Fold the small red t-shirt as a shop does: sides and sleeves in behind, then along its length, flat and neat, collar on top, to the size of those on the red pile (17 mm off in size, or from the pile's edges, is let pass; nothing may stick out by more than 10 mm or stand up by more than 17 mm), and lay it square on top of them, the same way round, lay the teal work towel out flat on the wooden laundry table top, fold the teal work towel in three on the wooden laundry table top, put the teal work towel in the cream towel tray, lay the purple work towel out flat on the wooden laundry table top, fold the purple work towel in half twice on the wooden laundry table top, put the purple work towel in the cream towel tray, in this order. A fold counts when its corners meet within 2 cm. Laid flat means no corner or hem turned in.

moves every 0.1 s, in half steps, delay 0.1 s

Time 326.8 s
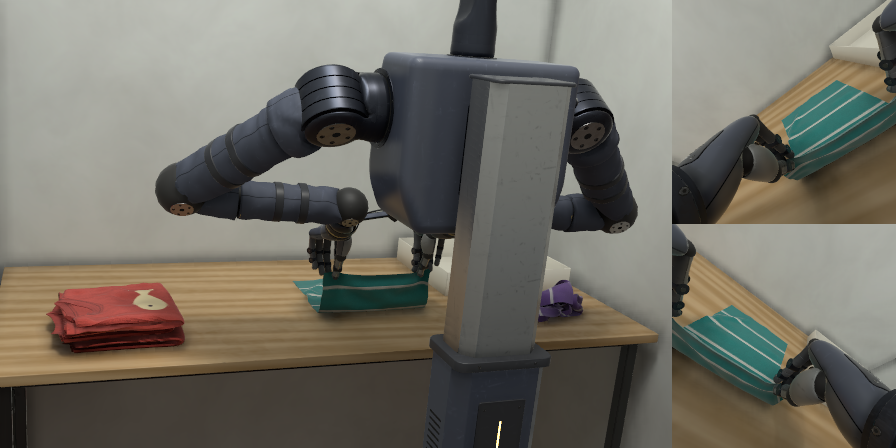C514 R555629668488598516466481592000t514536626i522550625m504551626r487547622l472549609e649585652 L509629654500598519527519406000t515463625i522450626m504449626r488453622l472451609e438579599

R503512488498500499500 L503512488
R504506495 L502508492
hold
R501502498
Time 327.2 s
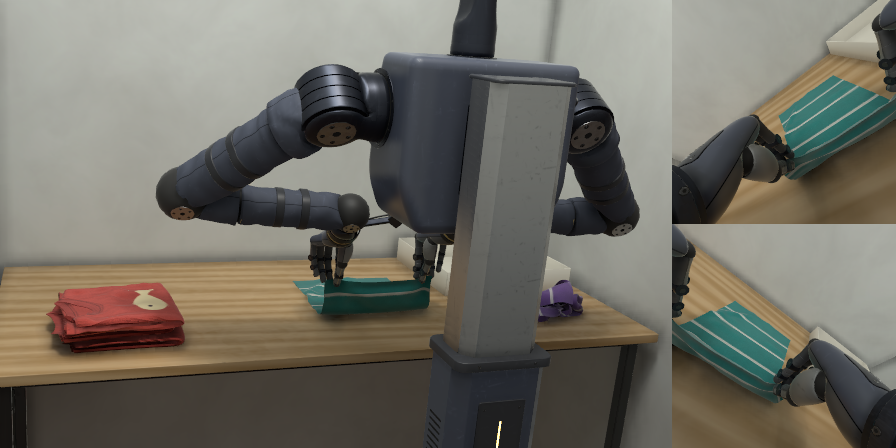C514 R555631667489598515466482592000t514536626i522550625m504551626r487547622l472549609e649586651 L509631652500598518527518405000t514463625i522450626m504449626r488453622l472451609e438580598

hold
R500500500
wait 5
R499502504 L499502502
R498504508499500498500e495494509 L498504506498500499500
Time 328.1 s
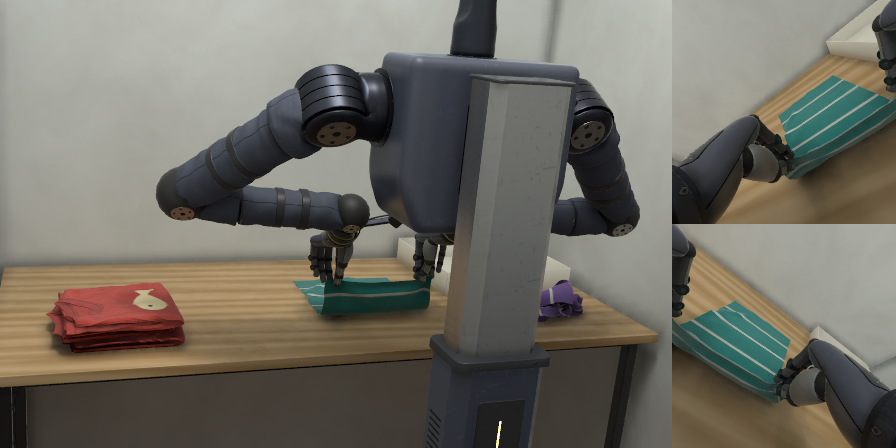C514 R555631667489598515466482592000t514536626i522550625m504551626r487547622l472549609e649586651 L509631652500598518527518405000t514463625i522450626m504449626r488453622l472451609e438580598

R494508513497500497500 L496508514496500501500
R493510519495500496500 L495512519494500500500
R494516523493500496500 L494516523492500500500
R493516525493500496500 L493516525492500500500
